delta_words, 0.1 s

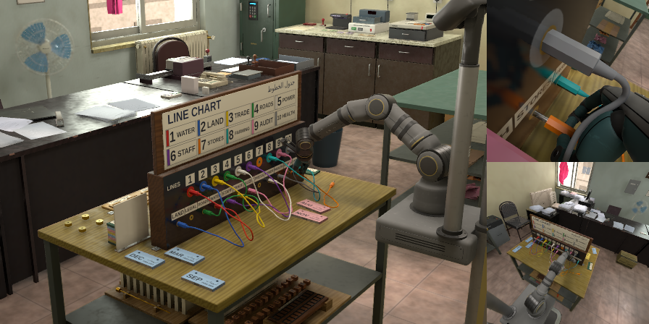R 198 876 2402, -40 91 11, 61 17 78, 2, tips 14 29 90, 15 49 92, 6 38 53. Base. Camera 942, 0 32 95, 100 1 0

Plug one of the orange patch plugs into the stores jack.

R left 11 up 1 away 7 tipaway 2 tipleft 3 close 2t505526481i507473477m500500500 B500500500
